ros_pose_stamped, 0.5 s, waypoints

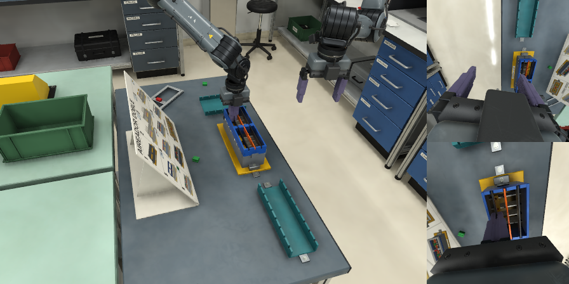R 281 -266 949, 0 0 -100, -21 98 0, 2. L 461 -53 1154, 0 0 -100, 0 -100 0, 94. Base. Camera 1167 -388 1631, -74 4 -67, 5 100 1
right_pose: {position: {x: 0.2813, y: -0.2659, z: 0.9489}, orientation: {x: 0.104, y: -0.995, z: 0.001, w: 0.000}}
right_gripper: {position: 0.0019}
left_pose: {position: {x: 0.4611, y: -0.0529, z: 1.1541}, orientation: {x: 1.000, y: 0.000, z: 0.000, w: 0.000}}
left_gripper: {position: 0.0940}
base: {forward: 0.0000, left: 0.0000, turn_left: 0.000}

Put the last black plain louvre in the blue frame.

right_pose: {position: {x: 0.2750, y: -0.2730, z: 0.9778}, orientation: {x: 0.096, y: -0.995, z: -0.001, w: 0.002}}
right_gripper: {position: 0.0389}
left_pose: {position: {x: 0.4610, y: -0.0527, z: 1.1541}, orientation: {x: 1.000, y: 0.000, z: 0.000, w: 0.000}}
base: {forward: -0.0001, left: 0.0000, turn_left: 0.000}
